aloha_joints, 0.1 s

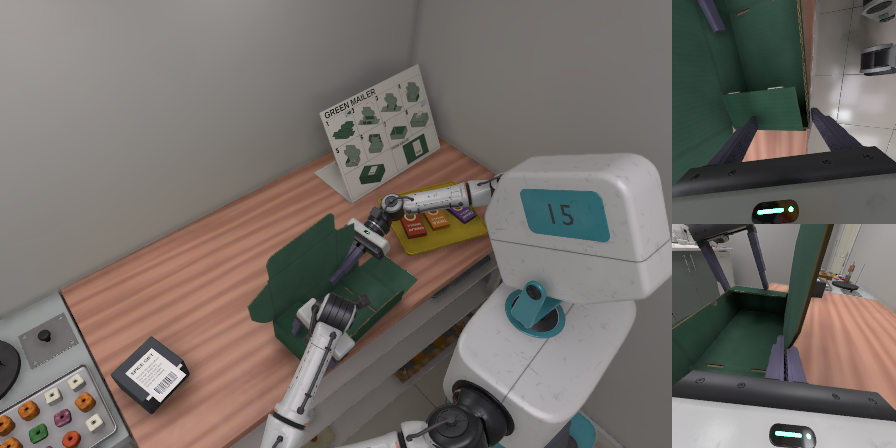R joints 77 33 -96 74 -20 45 -90, 540 28 50, 0 94 -34, 100 -1 -2, 2. L joints 66 53 -54 130 72 -104 156, 422 213 77, 31 -3 -95, -95 1 -31, 100. Torso joints 317. Base. Camera 2 571 1108, 47 -48 -74, -72 -69 0
[1.157, 0.926, -0.943, 2.266, 1.258, -1.810, 2.723, 0.78, 1.348, 0.582, -1.675, 1.299, -0.354, 0.786, -1.577, 0.02, 0.317, 0.000, 0.000, 0.000]

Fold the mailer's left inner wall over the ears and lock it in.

[1.137, 0.989, -0.923, 2.268, 1.310, -1.759, 2.510, 0.62, 1.351, 0.584, -1.677, 1.304, -0.358, 0.778, -1.576, 0.00, 0.317, 0.000, 0.000, 0.000]
